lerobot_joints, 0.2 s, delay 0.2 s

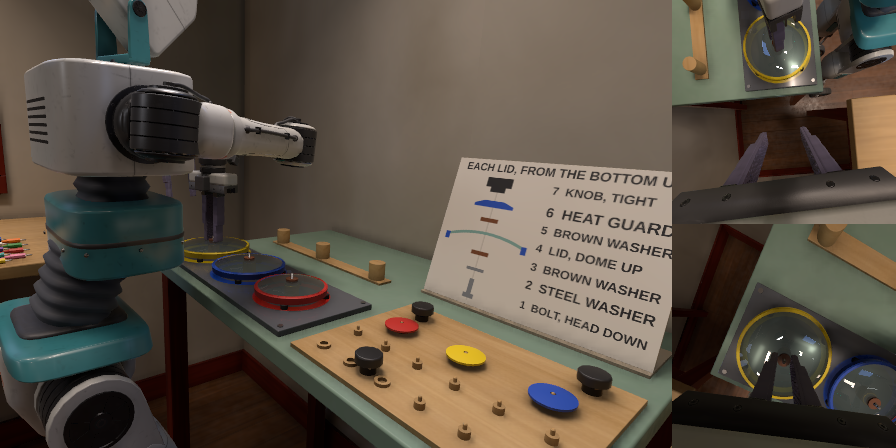R joints 86 -14 -88 86 86 -92 84, 317 152 49, 0 0 -100, 26 -97 0, 23. L joints 82 90 -68 120 106 -97 -59, 330 377 134, 0 -17 -99, -100 1 0, 60. Torso joints 362. Base. Camera -190 -850 308, 67 71 -19, 73 -68 4
{"right_j1.pos": 85.6, "right_j2.pos": -13.8, "right_j3.pos": -88.3, "right_j4.pos": 85.6, "right_j5.pos": 85.5, "right_j6.pos": -92.3, "right_j7.pos": 84.4, "right_grip.pos": 18, "left_j1.pos": 82.2, "left_j2.pos": 90.4, "left_j3.pos": -68.1, "left_j4.pos": 119.8, "left_j5.pos": 105.8, "left_j6.pos": -97.2, "left_j7.pos": -58.7, "left_grip.pos": 47, "t1.pos": 362.1, "forward.pos": 0.0, "left.pos": 0.0, "turn_left.pos": 0.0}

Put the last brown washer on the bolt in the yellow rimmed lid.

{"right_j1.pos": 85.6, "right_j2.pos": -13.8, "right_j3.pos": -88.2, "right_j4.pos": 85.6, "right_j5.pos": 85.5, "right_j6.pos": -92.3, "right_j7.pos": 84.4, "right_grip.pos": 28, "left_j1.pos": 82.2, "left_j2.pos": 90.4, "left_j3.pos": -68.1, "left_j4.pos": 119.8, "left_j5.pos": 105.8, "left_j6.pos": -97.2, "left_j7.pos": -58.7, "left_grip.pos": 47, "t1.pos": 362.1, "forward.pos": -0.1, "left.pos": 0.0, "turn_left.pos": 0.0}
